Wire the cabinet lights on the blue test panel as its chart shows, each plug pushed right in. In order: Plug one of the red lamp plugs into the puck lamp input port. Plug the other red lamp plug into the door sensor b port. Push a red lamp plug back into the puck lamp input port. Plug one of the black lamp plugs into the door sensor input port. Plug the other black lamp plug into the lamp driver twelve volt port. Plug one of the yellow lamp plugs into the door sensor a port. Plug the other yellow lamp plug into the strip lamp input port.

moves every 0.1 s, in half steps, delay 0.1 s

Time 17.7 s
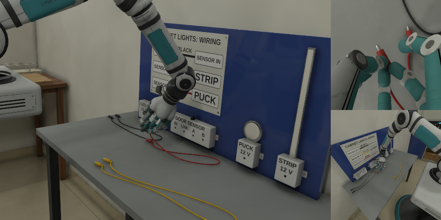C517 R490604538455584529569554452005t500491644i537489647m508508645r492507644l473492646e455478489

R539494454497536503500
R539496457496536502500
R535496459494536503500
R535496459496536504500
R535498459497536503500
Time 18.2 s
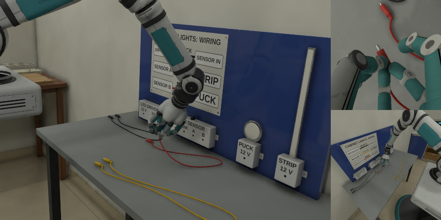C517 R500603527464584540548554430005t500491644i537489647m508508645r492507644l473492646e458475479

R535498459497534503500
R533496460497534503500
R532496462496536504500
R532496462496536504500
R532496462497536503500
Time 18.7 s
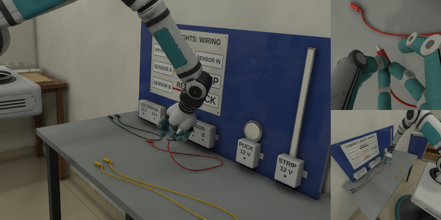C517 R510603517475584548520553417005t500491644i537489647m508508645r492507644l473492646e460474471

R532496462497536503500
R532496462499534504500
R533498460499534504500
R533498460499536504500
R532496462499536504500
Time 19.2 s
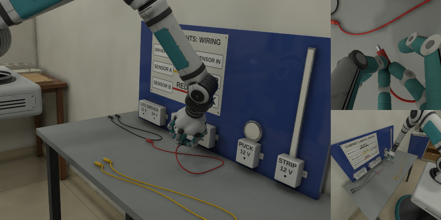C517 R520602507488584553489552415005t500491644i537489647m508508645r492507644l473492646e460473464

R532496462499536504500
R533496460500536503500
R535496459500536503500
R535496459502536504500
R536496460502534504500
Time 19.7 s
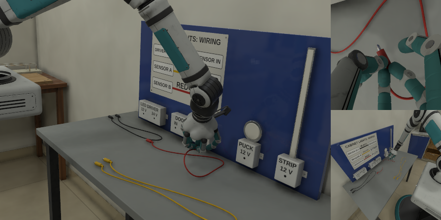C517 R530602496503584554459550424005t500491644i537489647m508508645r492507644l473492646e461472458

R538498459502534504500
R539496457502536504500
R542498457503536503500
R552502466503534500500
R561508480503532500500
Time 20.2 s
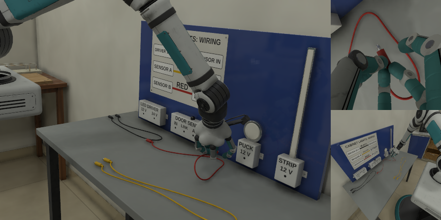C517 R542602485518583553435550443005t500491644i537489647m508508645r492507644l473492646e462474452

R562514500504528498500
R556518516504520498500
R544516523503512497500
R531510523
R515504513
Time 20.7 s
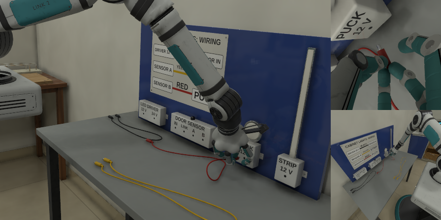C517 R558606487528581551426552457005t500491644i537489647m508508645r492507644l473491646e467483453

R504500504500500500500
hold
hold
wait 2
R496496502
hold
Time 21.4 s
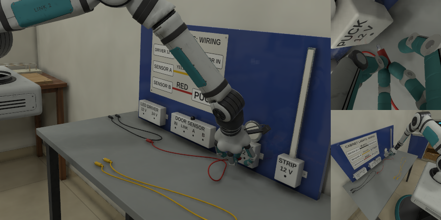C517 R559607488528581551426552458005t500491644i537489647m508508645r492507644l473491646e468485454

hold
hold
R502500504499496501500
R506504508497490503500
R506506511496488504500
R506506511496488504500
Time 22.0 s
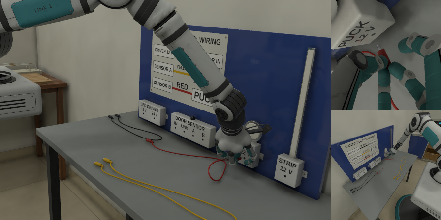C517 R560607489525582551427551454005t500491644i537489647m508508645r492507644l473491646e468487455

R505504510496490504500
R506504508496490504500
R507502507
R507500507499498501500
R505498507
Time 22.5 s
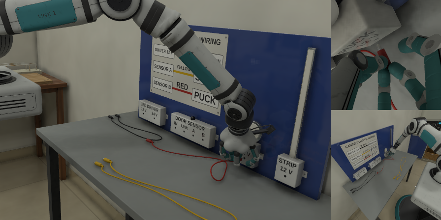C517 R562609491517585550429546446005t500491644i537489647m508508645r492507644l473491646e471493456

R503496506
R504494504
R504496504
R503496506
R503496506
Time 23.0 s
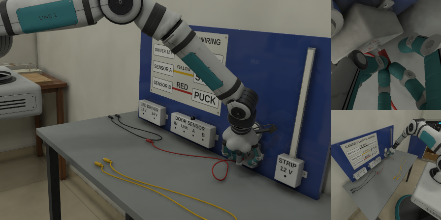C517 R564609493517585550429545446005t500491644i537489647m508509645r492507644l473491646e471495457

hold
hold
hold
R500494503511504488500
R501494501519508479500
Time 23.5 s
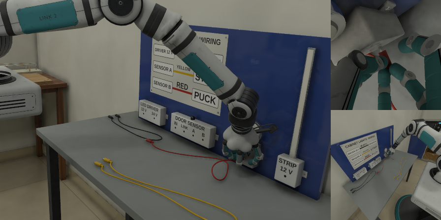C517 R564609493516585550429545446006t500491644i537489647m508510645r491508645l473491646e471495457

R501494499515506484500
Rm498495497r505497497
hold
hold
R504498501495498506500
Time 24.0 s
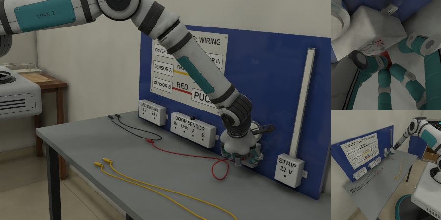C517 R564608493526578556432556453008t500491644i537489647m508512646r491509645l473491646e470493455

R504500498489496512500
R503500500494498503500
R500498500507502493500
R500494500512506487500
R503494500512506487500
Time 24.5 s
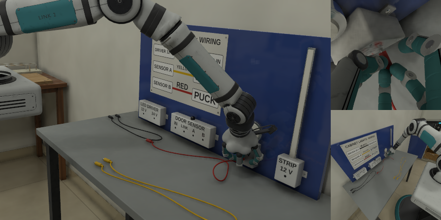C517 R565609493523580555431553451007t500491644i537489647m508511645r492509645l473491646e471494456

R501494501512506487500
R503496503512504487500
R503496503511504488500
R503496503508504491500
R506494503
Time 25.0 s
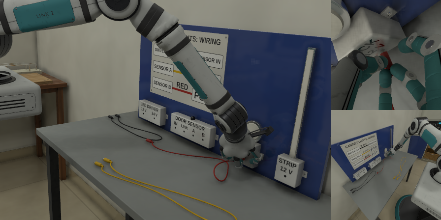C517 R565608493533572561436565459009t500491644i537489647m508512646r491511645l473491646e470493453

R507494504m497494497r504494496
R507494507
R509494508
R512492511
R513492512
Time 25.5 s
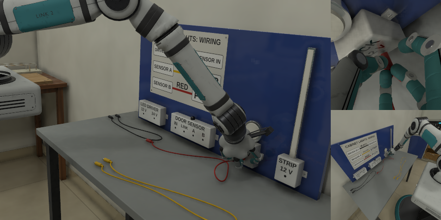C517 R565608493535570562436566461010t500491644i537489647m508513646r491512646l473491646e470493453

R513494512
R510494509
R510494509
R510494509
hold
hold
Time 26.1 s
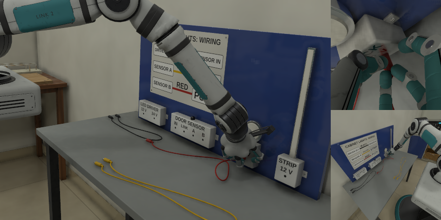C517 R566607493534571562436566461012t500491644i537489647m508514646r490513646l473491646e471493454

R503498503t500486502i485504499m506505500r496506500l505501500
R494500497t500483502i488503499m509509500r493510500l502500500
R488502495m510510500r492511501
R484502494t500491502i489502498m504505501r494510501
R485498492501500499500t500493502i492502498m500501500r495508501
R487492491i498501499m498499500r497507501
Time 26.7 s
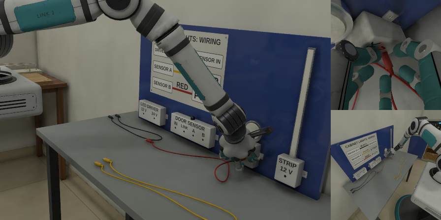C517 R565608493535570562437567461036t500476646i526491647m517523646r484520645l476492646e470492453

R488486489t500499500r498505502
R489480485t500501500i501500500
R485472478m500499500r501499501
R478464474t500501500r503495500
R464454478500496500500
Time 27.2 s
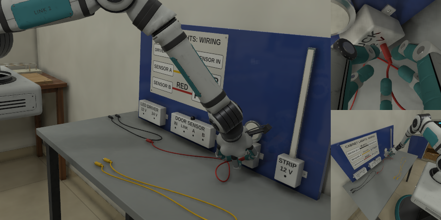C517 R562604489536569562437567462041t500473647i524492646m515522646r481526647l475492646e469487451

R448452488497490500500
R434464519493478499500
R424478548491464498500
R417492573493450496500
R416500586491440495500
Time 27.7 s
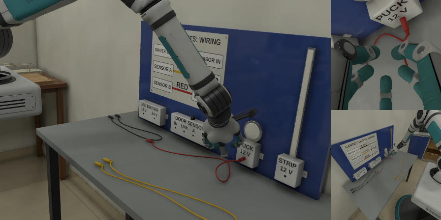C517 R548595491527571565445566450037t500474647i524492646m515521646r484522647l475492646e462474451

R417506592491434492500
R417504592491430489500
R418504590494430489500
R422504589494430489500
R423506584495430487500
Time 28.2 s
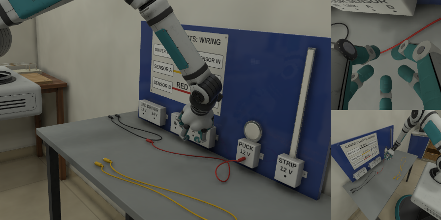C517 R525596515493576565490564424037t500474647i524492646m515521646r484522647l475492646e461473464

R425504583497430489500
R423504584497430489500
R423504584497430489500
R423504584498432490500
R427508580498438493500
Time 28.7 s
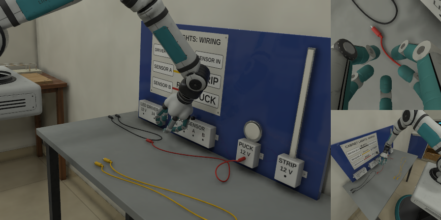C517 R503598537465581547546558433037t500474647i524492646m515521646r484522647l475492646e458476481

R437520570500446494500
R450534555498458496500
R469544534499474499500
R484544515500488500500
R494528503
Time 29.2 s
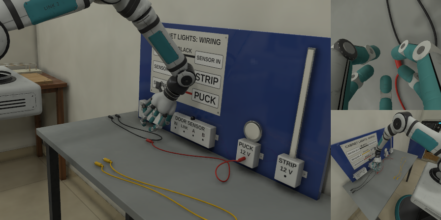C517 R488606554452584526574555460037t500474647i524492646m515521646r484522647l475492646e455484496

R499508499
hold
hold
hold
hold
R501498496
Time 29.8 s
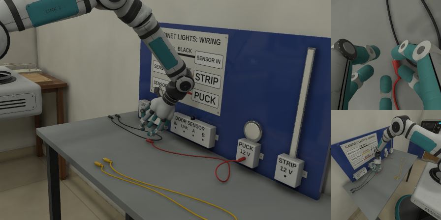C517 R487609554451584525574555461037t500474647i524492646m515521646r484522647l475492646e455487497

hold
hold
hold
R504498498500508500500
R507498498500520500500
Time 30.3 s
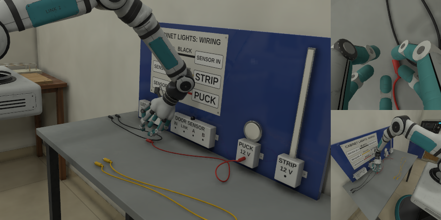C517 R488609554452584526574555460037t500474647i524492646m515521646r484522647l475492646e455487497

R506498497500526500500
R503498497501526499500
R504498498501524499500
R506498500500522500500
R504498498
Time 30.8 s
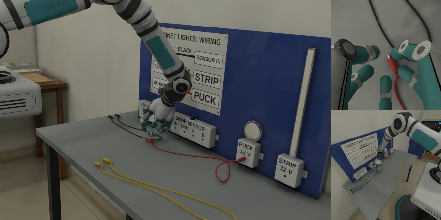C517 R490610554459584536563555445037t500474647i524492646m515521646r484522647l475492646e455484495

R501498499500504500500
hold
hold
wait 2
R495518493t500499500i502499500m501501500r500501499l498500500
R491538489
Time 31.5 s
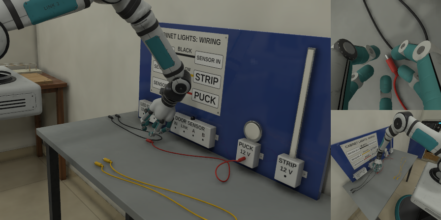C517 R490609555460584537561555442037t500474647i524492646m515521646r484522647l475492646e455483494

R493538493
R497528497r499500500
R499516499
R499510499
hold
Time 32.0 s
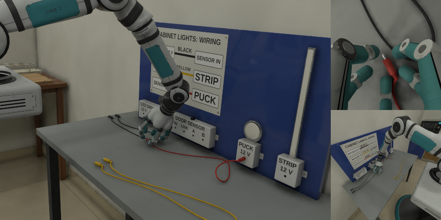C517 R489618553460584537561555442039t500473647i526491646m516522646r484522646l474492646e457488495

hold
R503502497t500502500i499500500m499500501r501500501l501500500
R504504496t500505500i496501500m497497501r503497501l505501500
R505504494t500508500i493503500m496495501r505495501l508503500
R503506494t500510500i490503500m494494500r506494500l510503500
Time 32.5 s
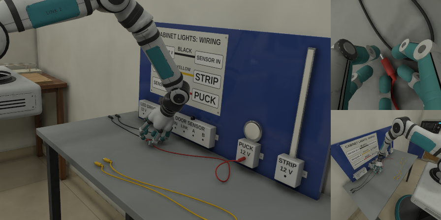C517 R490619553460584537561555442033t500475647i525492646m515519646r484519646l475492647e457489495

R501506496t500506500i489504500m497497500r505495500l510504500
R500506494t500505500i495502500m497497500l505502500
R500506494t500504500i495502500m497498501r500502501l504501500
R501506496t500503499i496501498m497499499r503499499l505501498
Rt500506497i491503496m494496497r506495497l509503496
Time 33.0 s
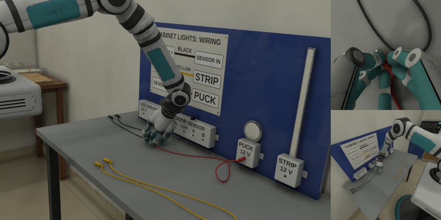C517 R491620552460584538561555442014t500485647i514495647m511510646r489511646l486495647e458490495

Rr507496497l509503495
Rl507503496
hold
hold
Ri508498500l492498500
hold
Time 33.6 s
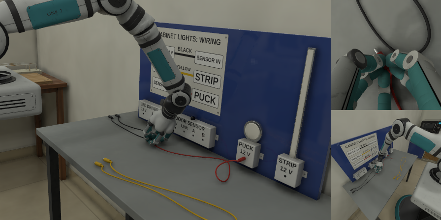C517 R491620552460584538561555442009t500488645i511496646m509509645r490509645l489496646e458491495

Ri508498500l492498500
Ri509498501l491498501
Ri510497501l490497501
hold
Rt500502499
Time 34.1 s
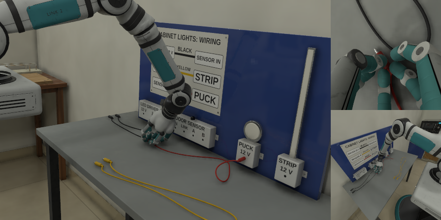C517 R491620552460584538561555442008t500489645i524492646m510508645r491508645l476492646e458491495

hold
Rr505498498
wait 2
R496498499
R496494499
R499490499
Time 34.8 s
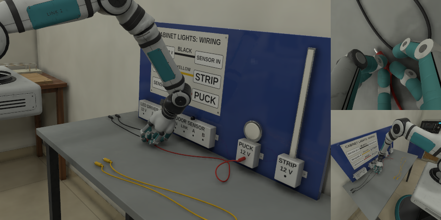C517 R491620552460584538561555442007t500490645i527491646m510508645r490508645l473491646e458491495

R499486499
R499482499
R499478499
R500474497
R500470497m495500499
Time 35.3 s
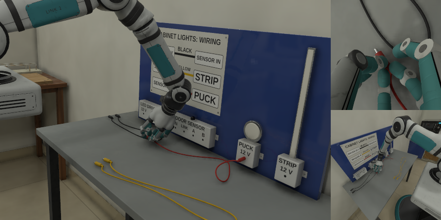C517 R491616552460584537561555443006t500491644i527491646m510507645r491508645l473491646e457488494

R500470497
R499470499
R499482499
hold
hold
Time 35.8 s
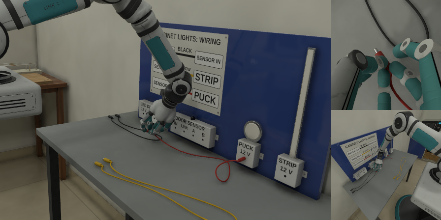C517 R491610552460584537561555442006t500491644i527491646m510507645r491508645l473491646e456483493

hold
R502480489501506501500
R506464478503514503500
R511466470503524506500
R515480468503532508500
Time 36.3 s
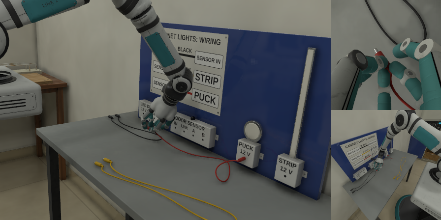C517 R492606550462583541556556439006t500491644i527491646m510507645r491508645l473491646e455479491

R517490469503536508500
R515496468502536510500
R514496470503536511500
R514496472505536510500
R514498472503536508500
